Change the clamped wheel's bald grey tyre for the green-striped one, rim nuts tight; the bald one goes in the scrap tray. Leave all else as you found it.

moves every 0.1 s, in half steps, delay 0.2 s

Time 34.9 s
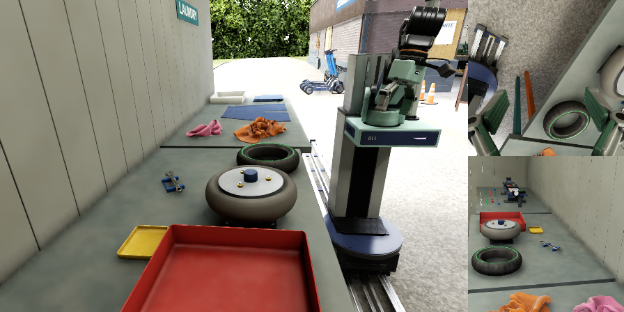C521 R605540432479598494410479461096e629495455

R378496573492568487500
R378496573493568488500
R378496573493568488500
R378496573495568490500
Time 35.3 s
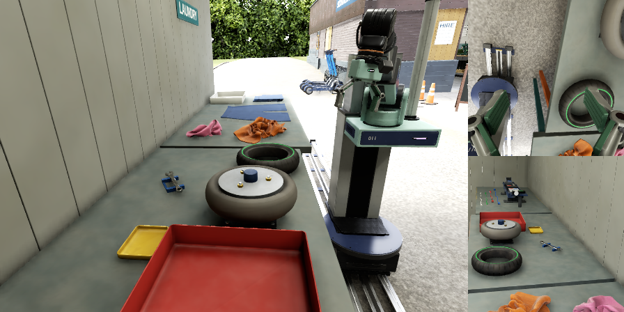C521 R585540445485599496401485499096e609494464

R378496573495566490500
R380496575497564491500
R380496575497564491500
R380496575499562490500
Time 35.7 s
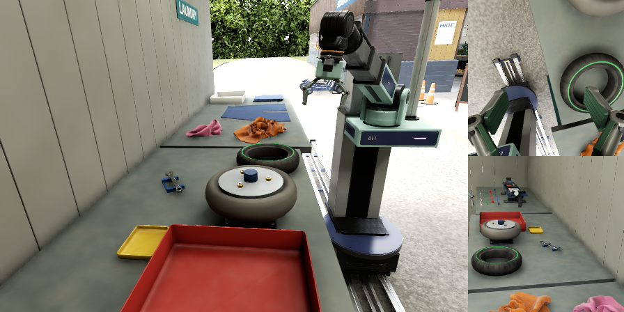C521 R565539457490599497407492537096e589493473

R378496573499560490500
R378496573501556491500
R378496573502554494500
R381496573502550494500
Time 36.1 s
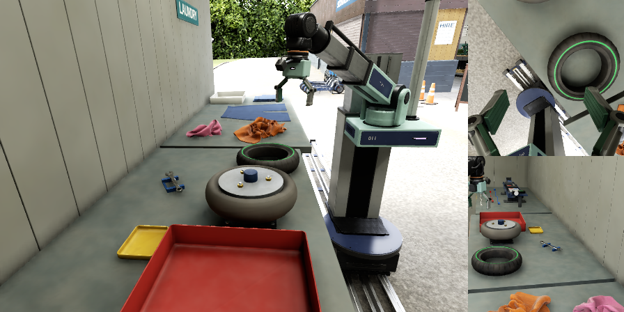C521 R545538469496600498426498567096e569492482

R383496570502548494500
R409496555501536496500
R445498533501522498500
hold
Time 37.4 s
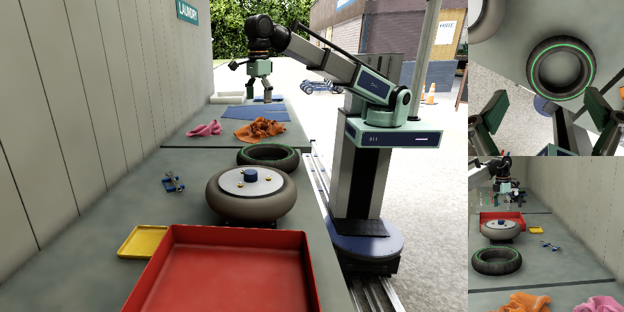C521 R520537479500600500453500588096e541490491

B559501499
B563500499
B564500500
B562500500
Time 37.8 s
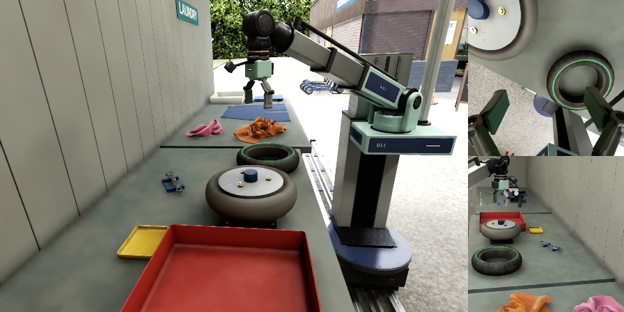C521 R518537459500600500453500588096e539490469

B557501500
B550501499
B540500500
B529500500
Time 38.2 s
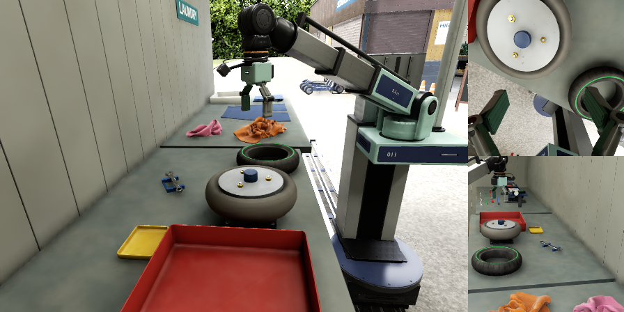C521 R514538429500600500453500589096e535490443

B517500500
hold
R499500502
hold
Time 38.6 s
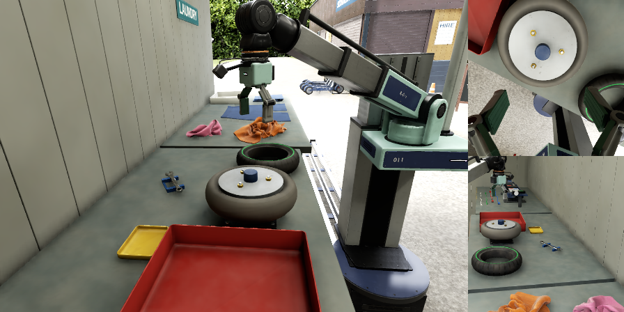C521 R513538418500600500454500589096e533490429

hold
hold
hold
R504512498500524500460
R508522495500548500460
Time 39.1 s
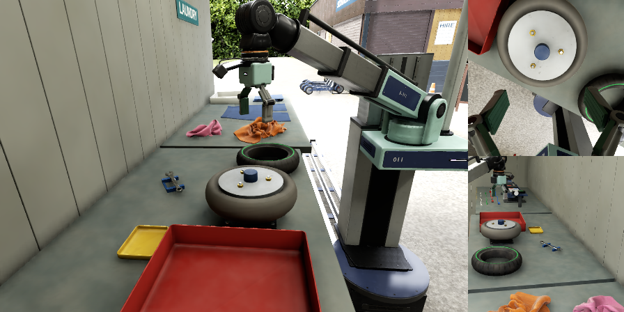C521 R513538419500600500454500589096e533490429

R509530494500568500460
R509532494500576500460
R509530494500578500460
R509528494500580500464
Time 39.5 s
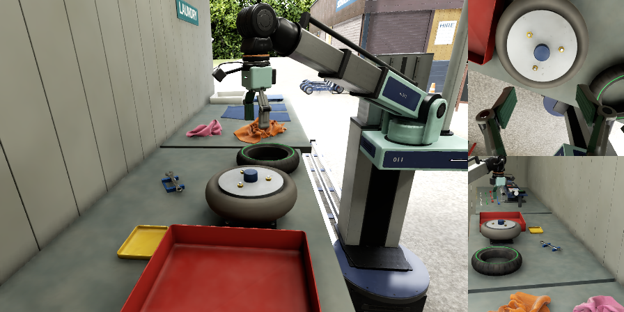C521 R513540418500600500473500596068e534492429

R509528494500580500500
R508528495500580500500
R508528495500580500500
R508526495500580500500
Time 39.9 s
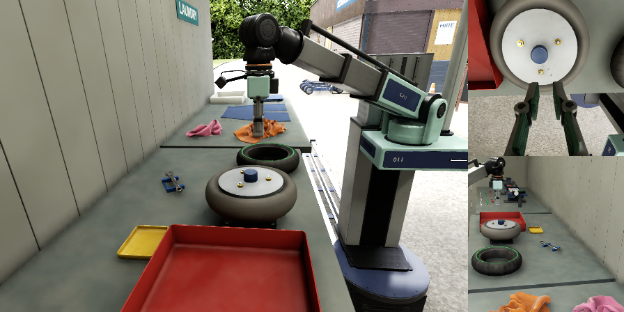C521 R515545417500600500517500599020e536497428

R508524495500580500500
R508524495500580500500
R508526495499582502500
R508526495499582502500
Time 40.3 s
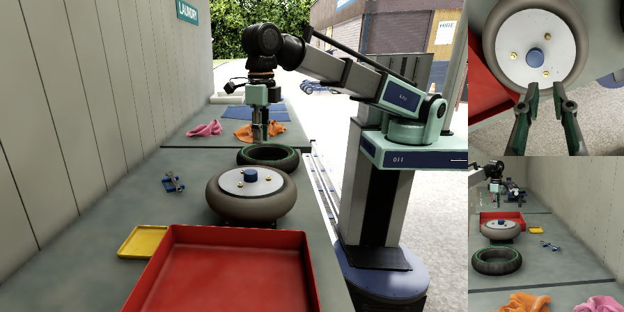C521 R516550416500600500559500581020e537501427

R509526494500580500500
R509526494500580500500
R507526493500580500500
R508526495500580500500
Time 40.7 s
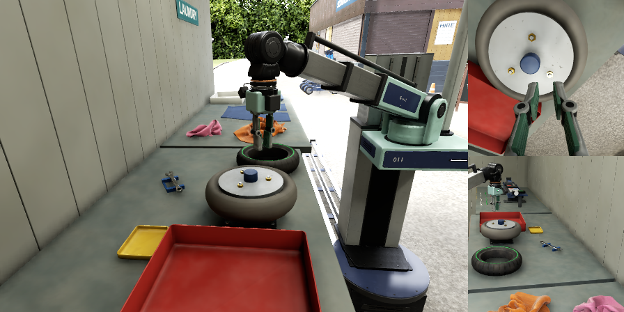C521 R517554415500600500589500546020e538504427

R508526495498580499500
R509528494498580499500
R509530494500582500500
R509532494500580500500
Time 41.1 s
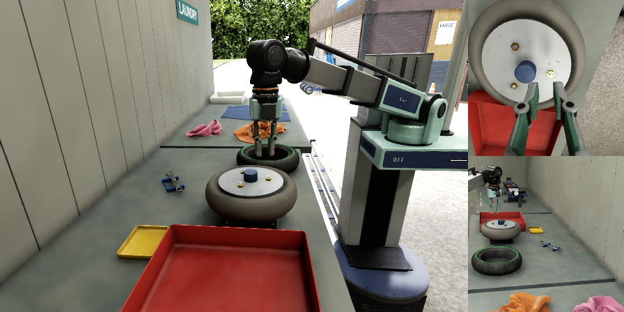C521 R519558415500600500600500503020e540508426

R509534494500578500500
R509536494500570500500
R506546494500550500500
R504552498
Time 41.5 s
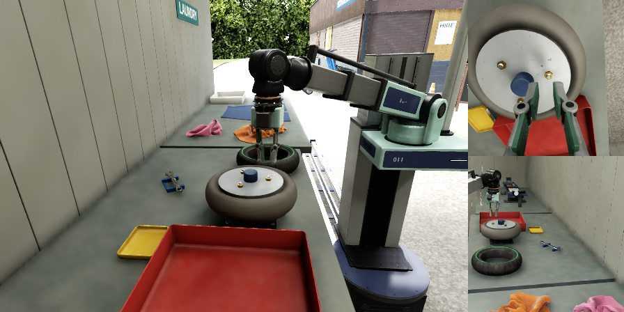C521 R520563414500600500591500459020e541513426

R503552499
R500544500
R500530500
hold
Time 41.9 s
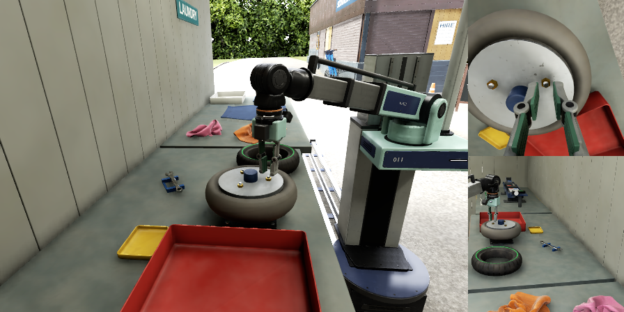C521 R521571413500600500580500440020e542520425

hold
hold
hold
R500500500500500500480
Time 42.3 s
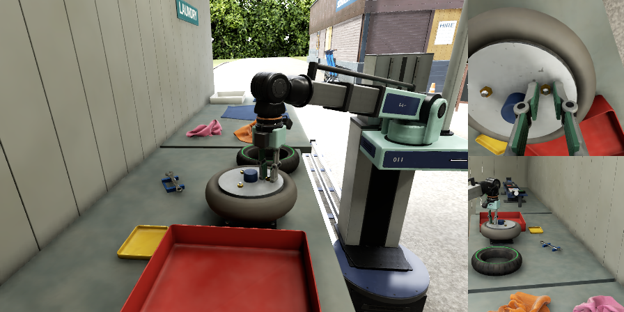C521 R521575413500600500580500440020e542523425

hold
hold
hold
R500500500500476500500
R500500500500434500500
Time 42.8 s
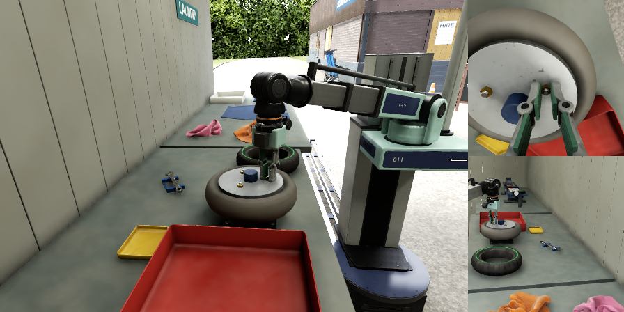C521 R521575413500600500580500440012e542523425

R500500500500394500500
R500500500500370500500
R500500500500360500500
R500500500500358500500
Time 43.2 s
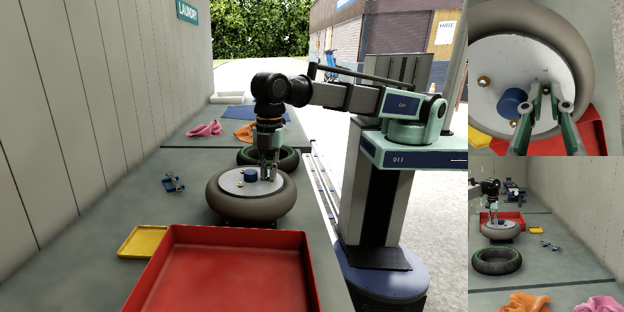C521 R521575413500600500594500465012e542523425

R500500500500358500500
R500500500500358500500
R500500500500356500500
R500500500500356500500
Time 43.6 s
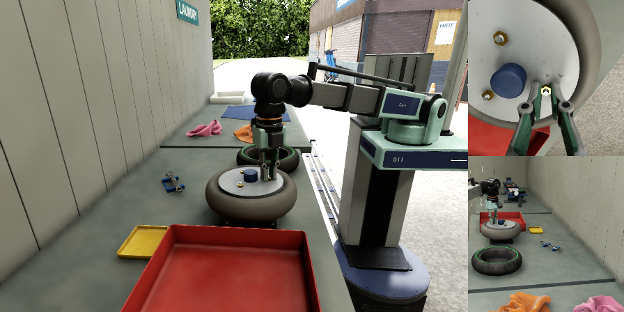C521 R521575413500600500591500542012e542523425

R500500500500356500500
R500500500500358500500
R500500500500358500500
R500500500500358500500
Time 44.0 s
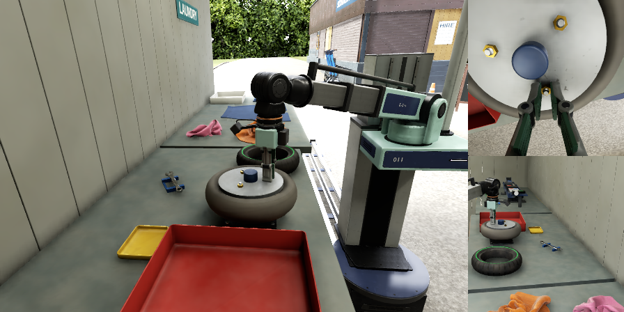C521 R521575413500600500532500595012e542523425

R500500500500356500500
R500500500500356500500
R500502500500356500500
R500502500500358500500
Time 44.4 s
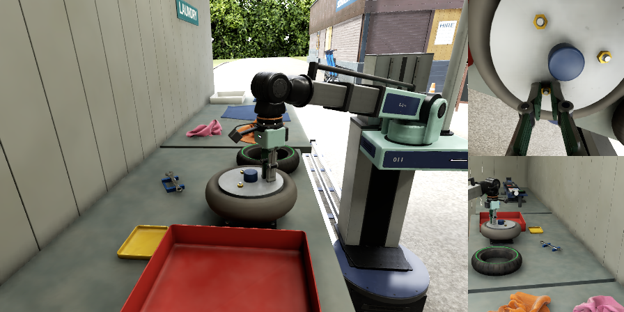C521 R521575413500600500454500589012e542523425

R500502500500358500500
R501502498500358500500
R501502498500356500500
R501502498500356500500
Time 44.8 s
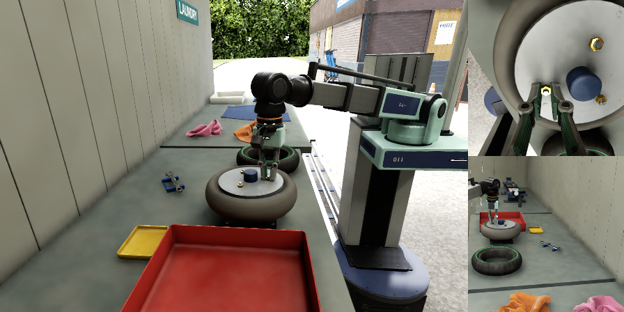C521 R521575413500600500404500528012e542523425

R501502498500356500500
R501502498500358500500
R501502498500358500500
R501502498500358500500
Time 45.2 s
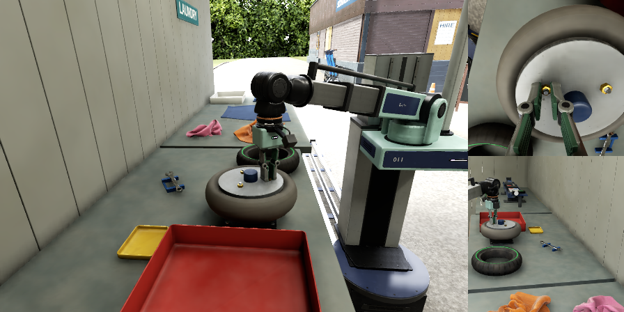C521 R521575413500600500413500450012e542523425

R501502498500356500500
R501502498500356500500
R501502498500380500500
R501502498500424500500
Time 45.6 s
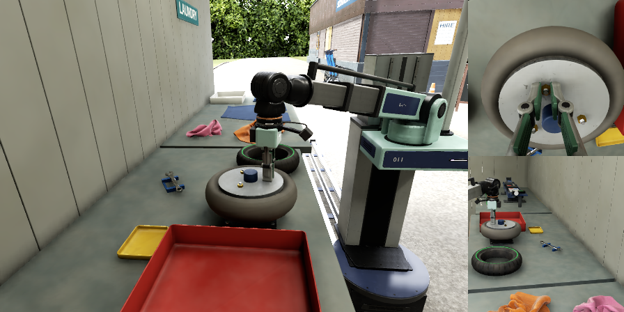C521 R521575413500600500466500406012e542523425

hold
hold
hold
hold
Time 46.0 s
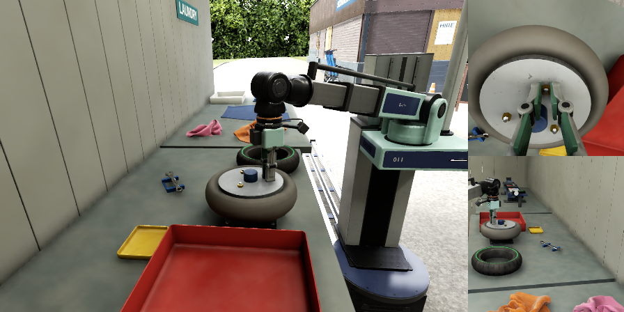C521 R521575413500600500528500404012e542523425

R500502500500504500510
R500502500500516500507
R500502500500554500500
R500500500500596500500
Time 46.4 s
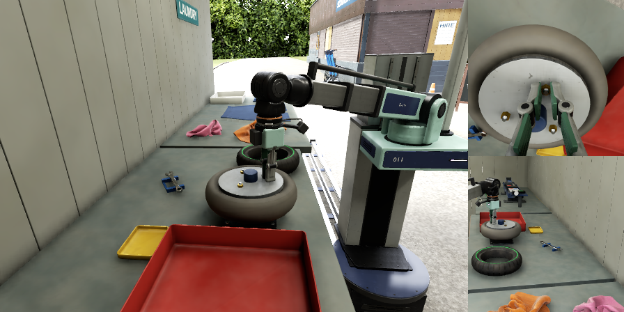C521 R521575413500600500529500404013e542523425

R500500500500628500500
R500500500500642500500
R500500500500646500500
R500500500500648500500
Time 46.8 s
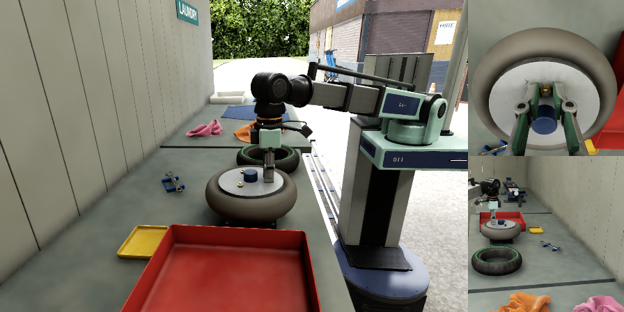C521 R521575413500600500496500400019e542523425

R500500500500648500500
R500500500500648500500
R500500500500648500500
R500500500500648500500
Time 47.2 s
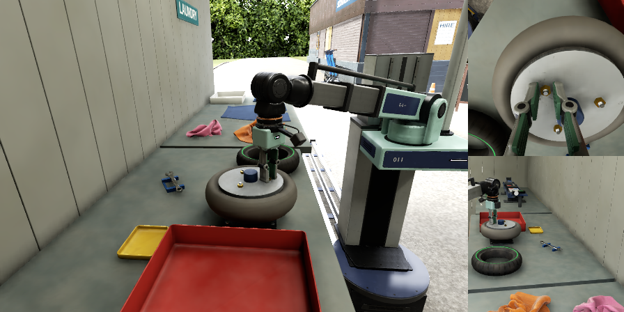C521 R521575413500600500418500443019e542523425

R500500500500648500500
R500500500500648500500
R500500500498648499500
R500500500498648499500
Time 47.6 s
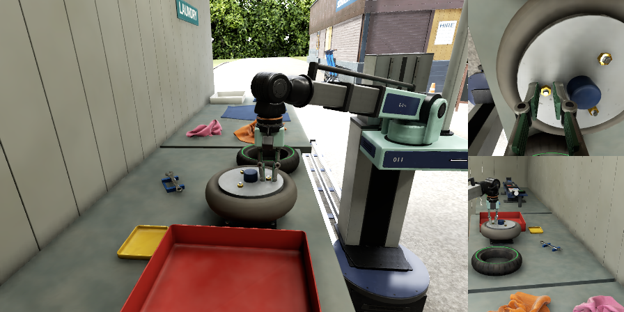C521 R521575413500600500403500523019e542523425

R500500500500648500500
R500500500500648500500
R500500500500648500500
R500500500500648500500
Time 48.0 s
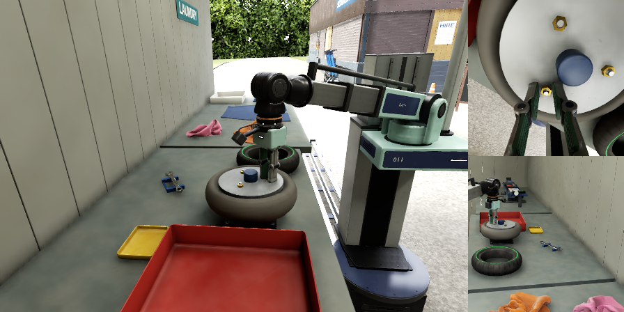C521 R521575413500600500452500588019e542523425

R500500500500650500500
R500500500500650500500
R500500500500648500500
R500500500500648500500
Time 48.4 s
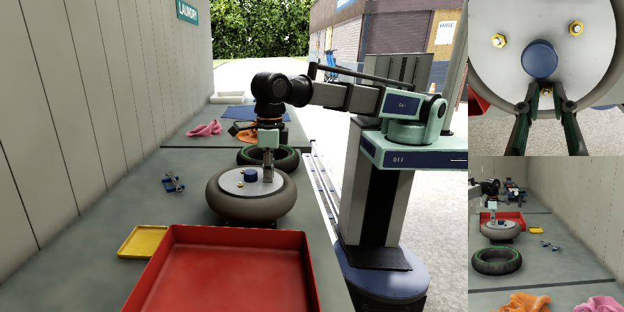C521 R521575413500600500523500597019e542523425

R500500500500648500500
R500500500500644500500
R500500500500622500500
R500500500500592500481
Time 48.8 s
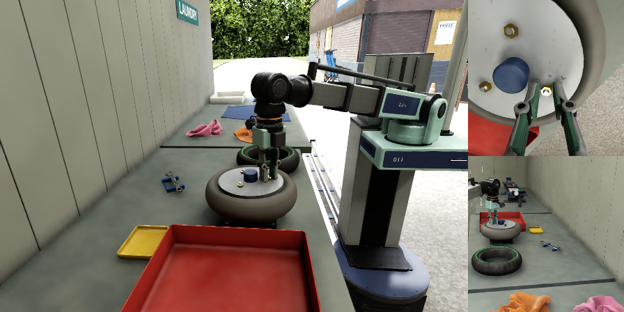C521 R521575413500600500592500539019e542523425

hold
R500500500500512500500
R500500500500458500500
R500500500500412500500
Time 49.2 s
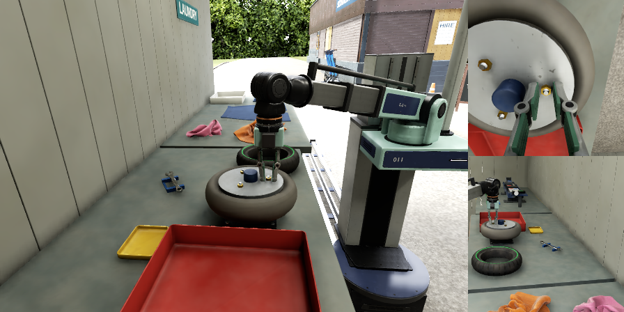C521 R521575413500600500598500482019e542523425

R500500500500380500500
R500500500500364500500
R500500500500360500500
R500500500500358500500
